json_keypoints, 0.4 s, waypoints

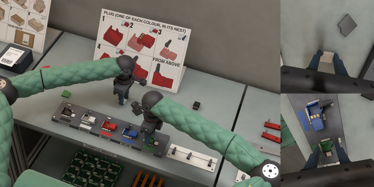R 695 -87 47, 0 0 -100, 100 -5 0, 45. L 871 101 15, 0 0 -100, -100 9 0, 35. Base. Camera -426 -402 1532, 65 21 -73, 36 -93 5
{"right": {"points": [695.6, -86.5, 167.2, 663.0, -85.1, 47.2, 727.6, -88.5, 47.1]}, "left": {"points": [870.8, 100.4, 134.6, 843.2, 103.2, 14.7, 897.9, 98.0, 14.6]}, "base": [0.0, 0.0, 0.000]}

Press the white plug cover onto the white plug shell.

{"right": {"points": [695.7, -124.2, 203.4, 666.1, -110.4, 83.5, 724.4, -138.5, 83.3]}, "left": {"points": [869.7, 101.6, 144.5, 848.5, 103.6, 24.5, 891.0, 99.7, 24.5]}, "base": [0.0, 0.0, -0.001]}
